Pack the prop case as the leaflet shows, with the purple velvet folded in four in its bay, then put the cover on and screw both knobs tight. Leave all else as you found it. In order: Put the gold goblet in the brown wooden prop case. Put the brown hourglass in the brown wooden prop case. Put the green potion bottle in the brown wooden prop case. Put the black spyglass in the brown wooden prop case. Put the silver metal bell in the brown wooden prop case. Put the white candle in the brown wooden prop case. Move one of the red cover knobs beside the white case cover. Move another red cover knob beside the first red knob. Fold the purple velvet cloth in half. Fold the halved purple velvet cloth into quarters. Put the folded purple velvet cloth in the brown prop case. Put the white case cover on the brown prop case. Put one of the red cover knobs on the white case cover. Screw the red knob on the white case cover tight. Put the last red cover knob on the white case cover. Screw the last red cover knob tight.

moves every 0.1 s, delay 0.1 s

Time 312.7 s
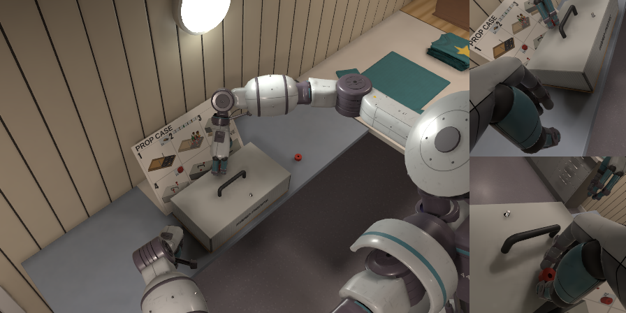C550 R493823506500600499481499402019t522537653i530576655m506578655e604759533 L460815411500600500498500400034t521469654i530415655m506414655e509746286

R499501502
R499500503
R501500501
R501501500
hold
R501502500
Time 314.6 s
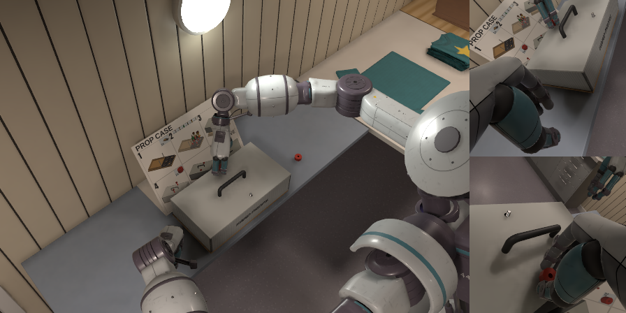C550 R493823506500600499481499402019t521538653i530576655m506578655e604760534 L460815411500600500498500400034t521469654i530415655m506414655e509746286

hold
hold
hold
hold
R501502499
R500501498
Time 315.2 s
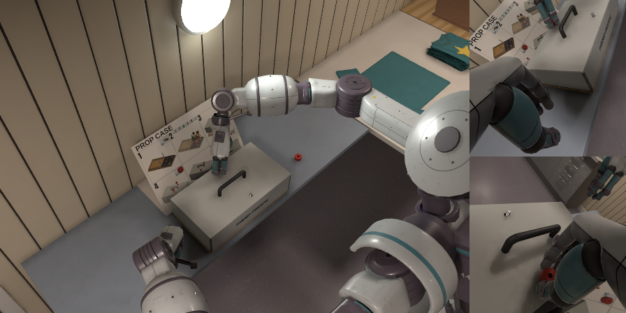C550 R493823506500600499481499402019t521538653i530576655m506578655e604760533 L460815411500600500498500400034t521469654i530415655m506414655e509746286

hold
R500499498
hold
R499500499
hold
R500501499
R500502499
R500503499
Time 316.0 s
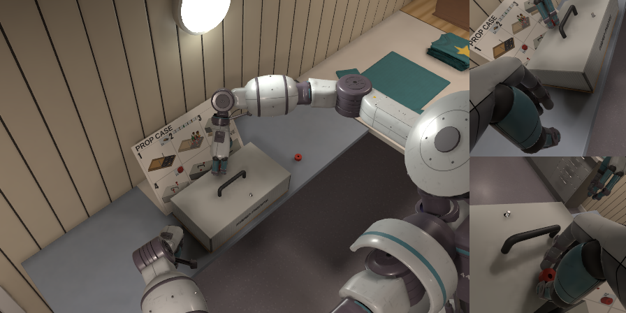C550 R493823506500600499481499402019t521537653i530576655m506577655e604760533 L460815411500600500498500400034t521469654i530415655m506414655e509746286

R499502499
R499501498
R498500498
R499500500
R499501500
R499502500
R500502500
R500503500
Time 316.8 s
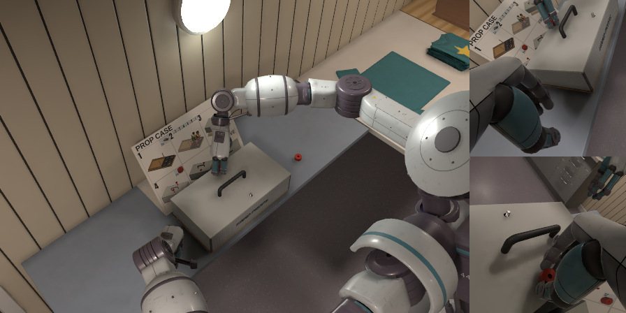C550 R493823506500600499481499402019t522537653i530575655m506577654e604760533 L460815411500600500498500400034t521469654i530415655m506414655e509746286

R498502500
R497501500
R499501500
R500501500
hold
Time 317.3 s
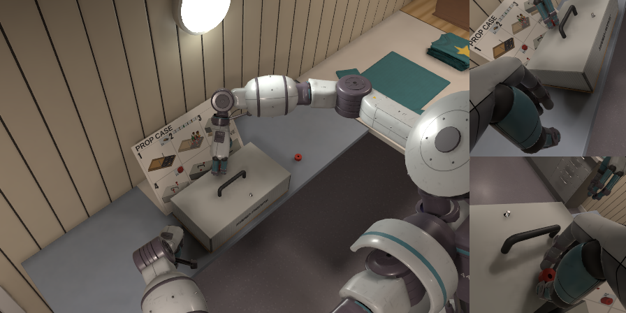C550 R493823506500600499481499402019t522537653i530576655m506577654e604760533 L460815411500600500498500400034t521469654i530415655m506414655e509746286

R500502500
hold
R498502501
R497501501
hold
R500501501
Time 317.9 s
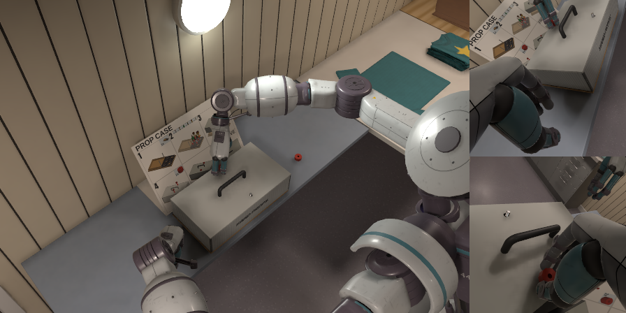C550 R493823506500600499481499402019t522537653i530576655m506577654e603760533 L460815411500600500498500400034t521469654i530415655m506414655e509746286

hold
R500502501
R500503500
hold
R499502502
R498501503
R497501503
